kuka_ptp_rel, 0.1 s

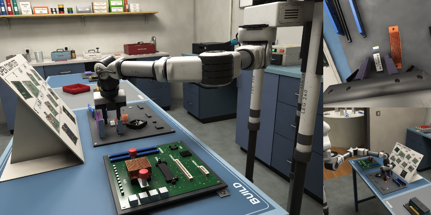R joints -46 90 91 91 76 75 47, 798 -68 14, 1 -34 -94, -100 -2 0, 37. Torso joints 639. Base. Camera 805 848 335, -21 -93 -30, -97 23 -5

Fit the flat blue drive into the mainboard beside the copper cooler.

GRIP(0.2)
